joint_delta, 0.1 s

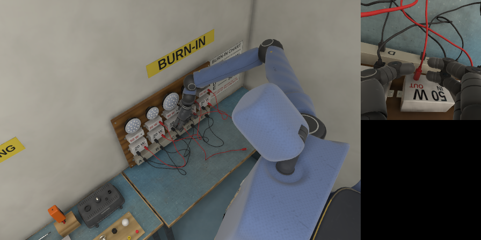R joints 87 59 -111 99 -54 -7 35, 765 -422 166, 18 13 -98, -5 99 12, 22, tips 0 -23 159, 15 22 160, -15 22 160. Torso joints 917. Base. Camera 8 395 1424, 47 -50 -73, -78 -61 -8

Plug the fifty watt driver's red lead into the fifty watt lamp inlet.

R513525494558488474548499t500500500i500500500m500501500 T504 B500500500
